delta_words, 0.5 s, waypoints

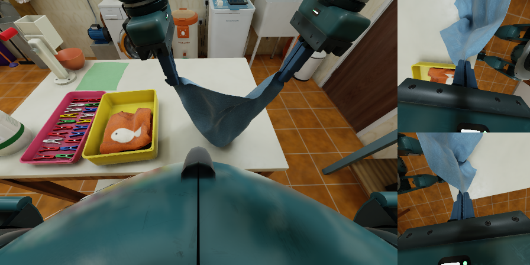R 186 191 286, -19 98 0, -2 0 100, 2. L -55 195 280, 17 98 -1, 1 -1 -100, 2. Base. Head 0 55. Camera 1355, 0 82 57, 100 0 0

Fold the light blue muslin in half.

R up 63 near 4 tipaway 0 close 2 L left 2 up 62 near 3 tipaway 0 close 2 B500500500 E500500
